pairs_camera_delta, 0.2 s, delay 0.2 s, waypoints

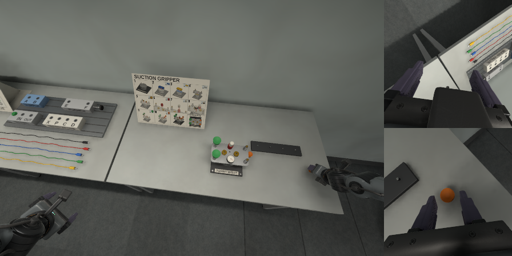R 633 218 793, 30 8 95, 80 53 -29, 45. L -454 275 542, -32 13 94, -64 -76 -12, 94. Base. Camera 850, 0 -49 -87

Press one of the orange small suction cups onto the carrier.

R: position x=+8 y=+3 z=+28 rotation rx=+0.0 ry=-0.2 rz=-0.3 | L: position x=+1 y=-1 z=+0 | base forward=+0 left=+0 turn_left=+0.0
